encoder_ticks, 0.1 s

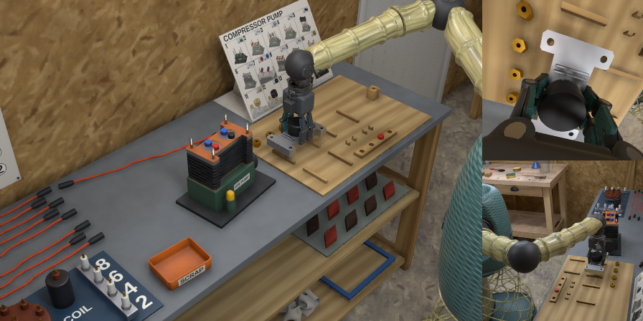R joints 115 50 65 110 -77 -80 -18, 700 -233 79, 0 0 -100, -96 29 0, 59. Torso joints 503. Camera 92 1217 1197, 38 -69 -62, -88 -48 -1
3356,2622,2788,3302,1174,1138,1844,59,503

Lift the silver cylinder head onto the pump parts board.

3350,2622,2779,3305,1165,1150,1846,49,503
